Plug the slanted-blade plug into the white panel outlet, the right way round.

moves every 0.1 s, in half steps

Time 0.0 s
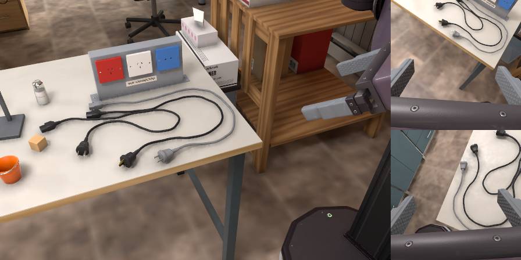C540 R514590499465568435428525565110e612564550 L548576366443562553560488579110e653566308

R504498499500500500460 L504498499500500500460
R498504494502500499460 L500504506502500499460
R490514486504498499460 L492512517505500496460
R477530471506498498460 L482526532512500490460
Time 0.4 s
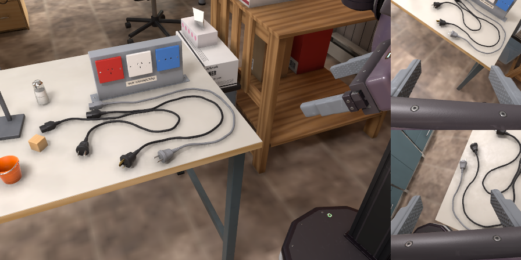C540 R512592497466569436427524565084e610564550 L547578368444562555560485578085e652566308

R463548458510496499470 L470540548519498486470
R453560449514496498500 L461552561523498485500
R452564445513496496500 L458554566524498483500
R451562443514496498500 L459554568524498483500
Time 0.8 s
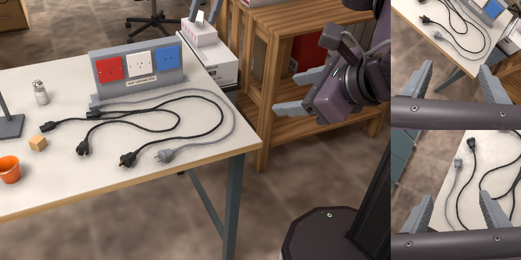C540 R501606486470576442426520564062e596563550 L538590382451558565556464575062e640572310

R451562443514496498500 L460554567524498483500
R451562443514496498500 L462554566526498482500
R451562443514496498500 L460554567527498484500
R452562445514496498500 L463548560523498485500
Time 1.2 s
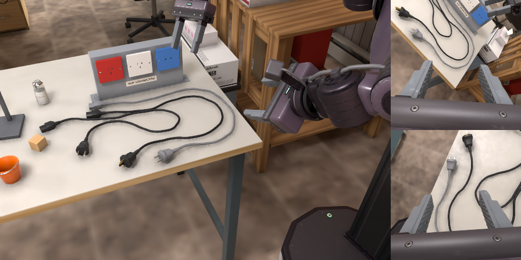C540 R489620474474582450424515563062e576565546 L528602397458551575548443566062e628581315

R452562445514494498500 L469540552519498486500
R452564445514494498500 L478530539516500489500
R451564443514496498500 L485522529510500493500
R453562443516496498500 L492512517506498498500
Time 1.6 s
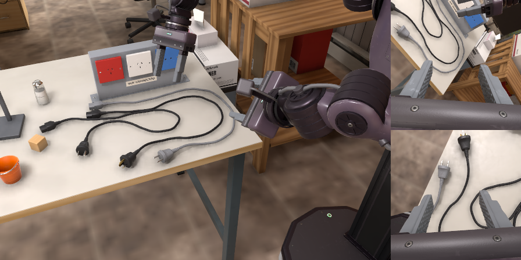C540 R478635461478588458422510561062e556575536 L523609405461546580544433560062e620587321

R453560443516496498500e420546422 L499504504502498499500
R451560443514496498500e426540415
R449558444514496498500e435536408
R452564447514496498500
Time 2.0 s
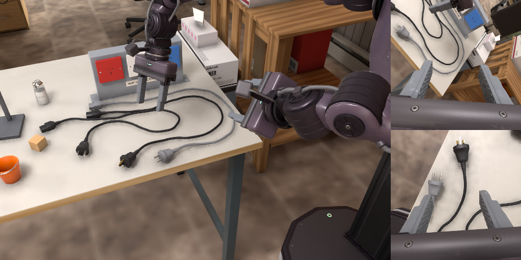C540 R466649449482593467419506559062e540585518 L522609405461546579543433560062e620588321

R450562446514496498500 L504498501
R450560447514496498500
R452556447514496498500
R462544459513496501500
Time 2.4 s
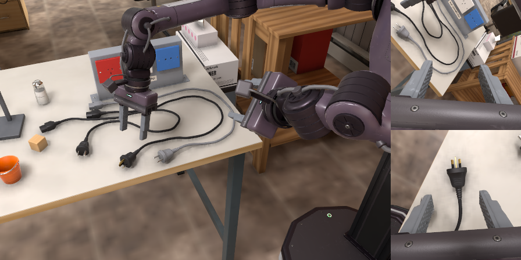C540 R455663437486596476417502556062e530589494 L522609405461546579543433560062e620588321

R474528472509498502500
R486514487504500501500
hold
hold
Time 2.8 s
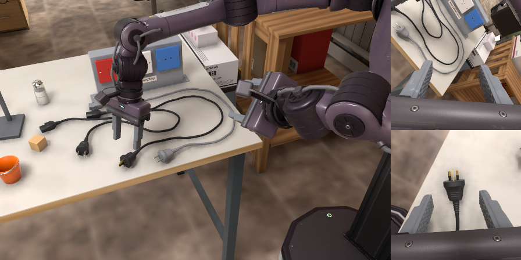C540 R452666435486597479417500556062e528588481 L523609405461546580543433560062e620588321

hold
hold
hold
hold
R510496497 L505498496
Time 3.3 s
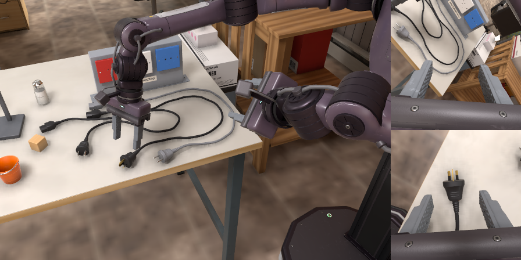C540 R452666435486597479417500556062e528588482 L523609405461546580543433560062e620588321

R510494499
L506498498
hold
L504498499
hold
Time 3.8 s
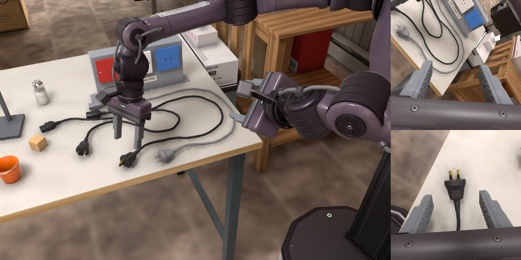C540 R453666434486597479417500556062e528588483 L523609405461546580543433560062e620588321

R506504498500500500489
R506514498
R508530498
R505544496498498501500
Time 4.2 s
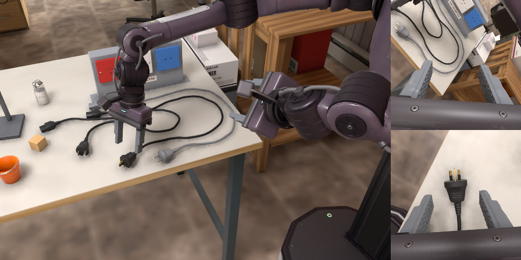C540 R453671434486597478417500556060e528590481 L523609405461546580543433560062e620588321

R505552496
R506550498
R506538498
R507526502500500500500
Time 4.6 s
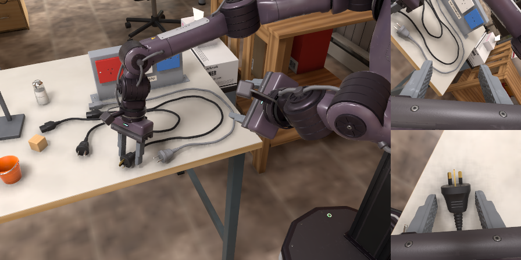C540 R453681434486597478417501555051e529594477 L523609405461546580543433560062e620588321

R506512500
R506502500
hold
hold
R506496500500500500460
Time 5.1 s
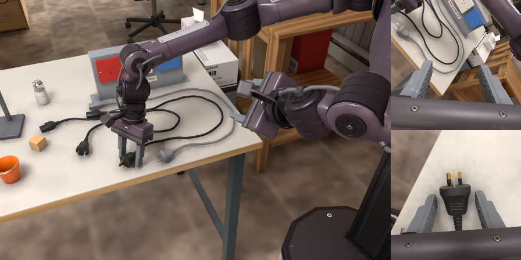C540 R453683434487597478417501555051e529595474 L523609405461546580543433560062e620588321

R508496500500500500460
R508496500500500500460
hold
R509496502500500500460
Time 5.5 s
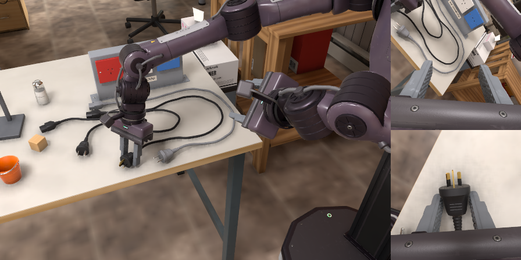C540 R453683434487597478417501555034e529595474 L523609405461546580543433560062e620588321

hold
hold
R506496500
hold
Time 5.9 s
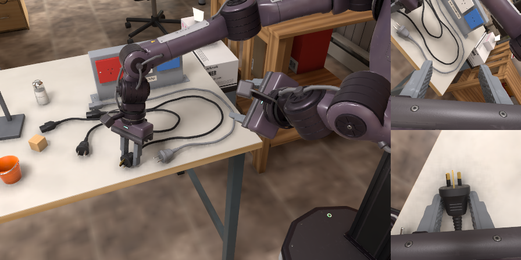C540 R453683434487597478417501555033e529595473 L523609405461546580543433560062e620588321

hold
hold
hold
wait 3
R511494501
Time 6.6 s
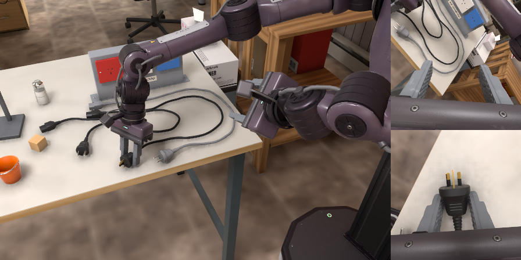C540 R453683434487597478416501555033e529595473 L523609405461546580543433560062e620588321

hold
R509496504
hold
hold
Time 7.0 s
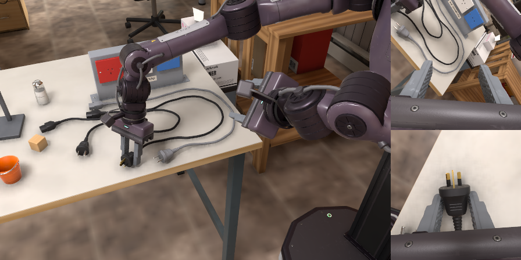C540 R453682434487597478417501555033e529595475 L523609405461546580543433560062e620588321

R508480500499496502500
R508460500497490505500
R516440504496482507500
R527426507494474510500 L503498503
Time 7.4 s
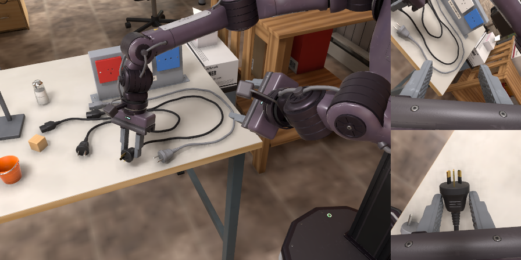C540 R455673434485595474411498546035e529593484 L523609405461546580543433560062e620588321

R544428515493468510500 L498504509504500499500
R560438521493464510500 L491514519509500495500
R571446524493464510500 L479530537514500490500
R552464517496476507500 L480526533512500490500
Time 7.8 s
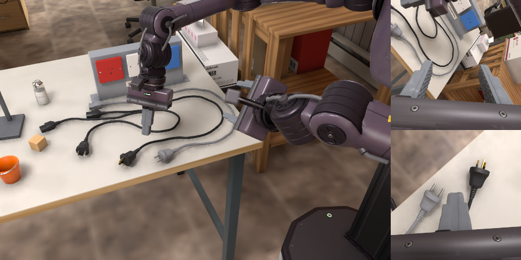C540 R467660439484593466403492523000e535589507 L519613411463542583540426555062e617591324

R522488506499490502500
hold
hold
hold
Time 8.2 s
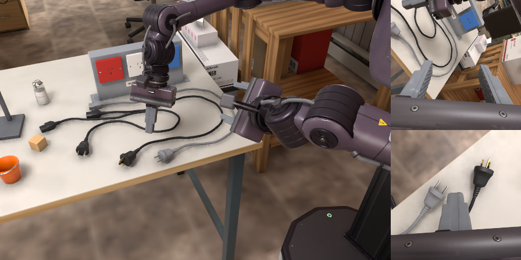C540 R468660439485593465403492521000e536589510 L519614411464542583539425554062e616592326

hold
hold
R498500499499504498540
R491504496501510496540
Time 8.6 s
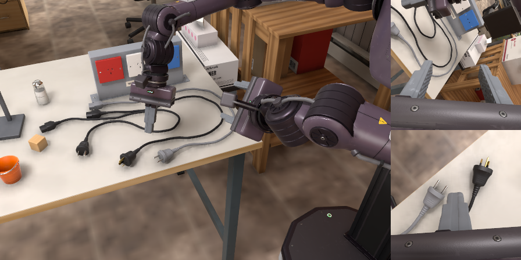C540 R467660439485593465403493523000e536589509 L519614411463542583539426554062e616592326

R479510493502516493540
R469516494504524491540
R464520491503528489540
R462520492503528489534
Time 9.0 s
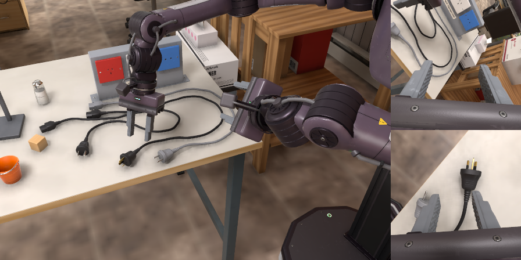C540 R459664437487594470408500540049e532590499 L519614411463542583539426554062e616592326

R465518493505528488500
R469516494503526489500
R478512494502520493500
R487506497503512495500
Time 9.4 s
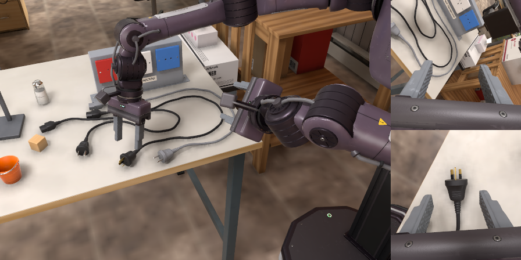C540 R453668436489596473416506554062e528589482 L519614411463542583539426554062e616592326

R498498501502506499500
R504496501
hold
hold
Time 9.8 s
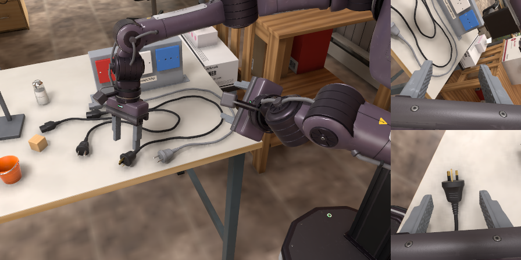C540 R451668436489596475418506557062e528588478 L519614411463542583539426554062e616592326

hold
hold
hold
R506498498
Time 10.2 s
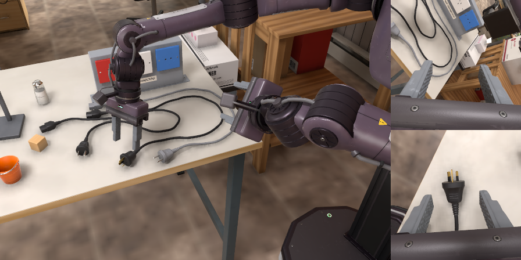C540 R451668436489596475418506557062e528588478 L519614411463542583539426554062e616592326

hold
hold
hold
R510506499501500502488
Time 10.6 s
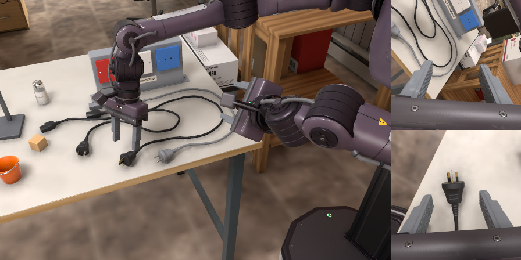C540 R451668436489596475418506557062e528588477 L519614411463542583539426554062e616592326

R510516499
R510530499503502503500
R512540497504502505500
R510542497
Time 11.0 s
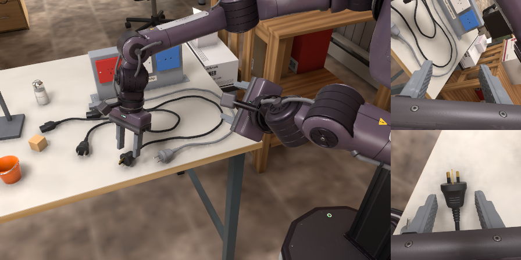C540 R452676435486596477418502557050e529592479 L519614411463542583539426554062e616592326

R508538500501500502500
R506528498501500502500
R506518500
R508506500
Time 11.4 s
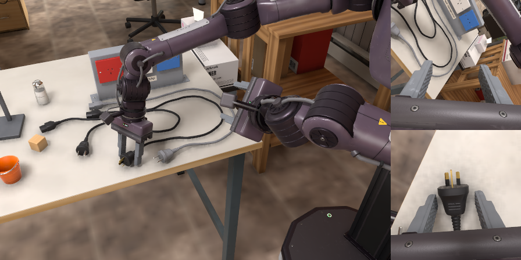C540 R452682435486596477418502557050e529595477 L519614411463542583539426554062e616592326

hold
hold
R506496500500500500460
R506498500500500500460
R506498500500500500460
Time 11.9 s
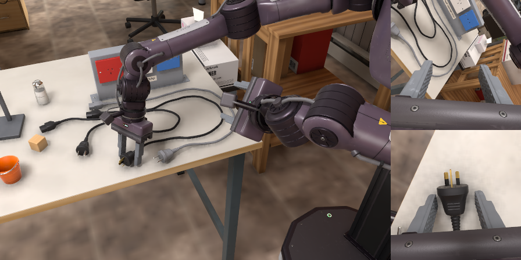C540 R452683435486596477418502557050e529595476 L519614411463542583539426554062e616592326

hold
R508494500501500502461
hold
R507496502
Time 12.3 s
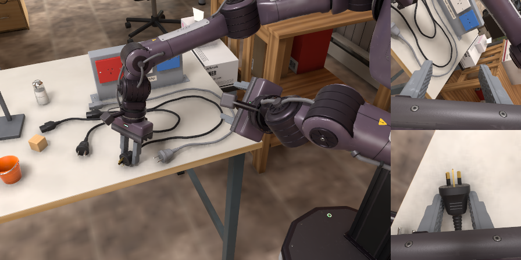C540 R452682435485596477418501558033e529595478 L519614411463542583539426554062e616592326

hold
hold
hold
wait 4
R507496502
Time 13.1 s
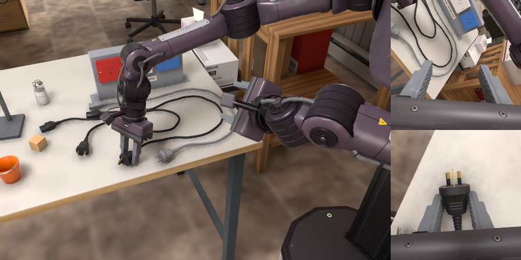C540 R452682435485596477418501557033e529595477 L519614411463542583539426554062e616592326

hold
hold
hold
R508482500500496500500
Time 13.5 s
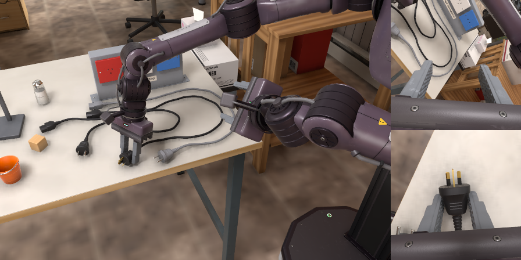C540 R452682435485596477418501557033e529595478 L519614411463542583539426554062e616592326

R508466500499492502500
R511446501497484505500
R520432505496476507500
R534432509494472510500
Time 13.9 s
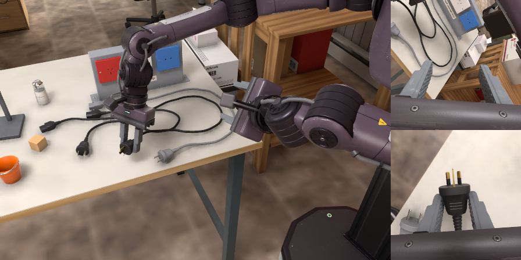C540 R454670436484595473411498545033e529592488 L519614411464542583539425554062e616592326

R548442516494470510500
R559448519493468510500
R566454521494468510500 L502500499
R566456521494468510500 L496506507503500497500
